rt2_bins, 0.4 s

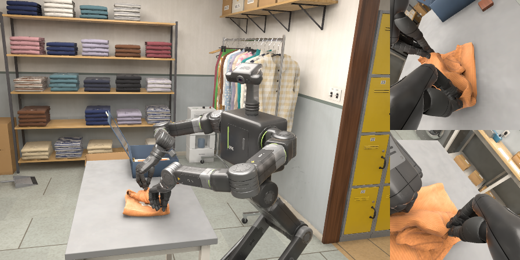R 462 -160 82, 0 0 -100, 100 5 0, 0, tips 13 42 126, 22 51 126, 2 51 127, -13 47 122, -28 49 109. L 438 -31 35, 0 0 -100, -7 100 0, 0, tips 14 -37 125, 19 -52 126, 4 -52 125, -12 -47 122, -27 -49 109. Base. Camera 982 1107 713, -50 -83 -26, -86 51 4

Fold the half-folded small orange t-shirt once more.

0 102 118 123 129 129 107 255 128 128 128 128 128 128 128 128 128 128 128 128 128 128 128 128 128 128 128 128 128 255 128 128 128 128 128 128 128 128 128 128 128 128 128 128 128 128 128 128
